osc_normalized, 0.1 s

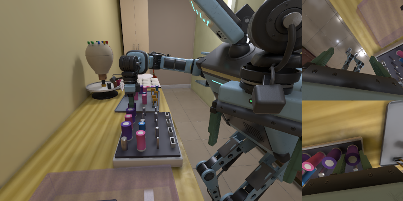R 539 -194 105, 1 -1 -100, -21 -98 1, 39. L 403 331 220, 0 0 -100, 47 -88 0, 110. Base. Camera 619 498 414, -23 -90 -38, -97 26 -2

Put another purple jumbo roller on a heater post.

[-0.001, -0.002, -0.002, 0.000, 0.000, 0.000, 0.34, 0.000, 0.000, 0.000, 0.000, 0.000, 0.000, -1.00, 0.000, 0.000, 0.000]
